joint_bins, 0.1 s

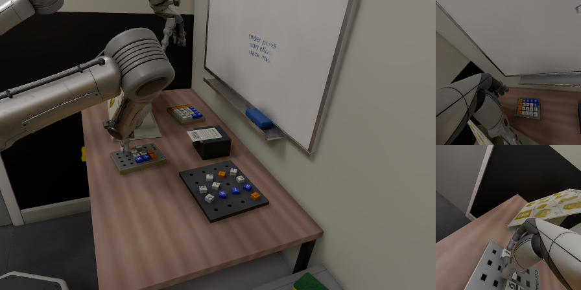R joints 108 36 -121 113 60 -5 43, 548 75 798, -1 4 -100, 16 99 4, 6, tips 17 35 122, 19 66 124, 7 48 71, -11 45 64. L joints 116 41 -96 47 -91 81 -122, 799 162 1113, 0 0 -100, -87 -49 0, 104, tips 9 10 133, 25 -112 135, 6 -113 135, -11 -113 131. Torso joints 569. Base. Camera 214 -817 1379, 56 65 -51, 79 -61 8

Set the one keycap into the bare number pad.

128 128 128 128 128 128 128 0 128 128 128 128 130 128 128 128 128 128 128 128 128 128 128 128 128 128 128 255 128 128 128 128 128 128 128 128 128 128 128 128 128 128 128 128
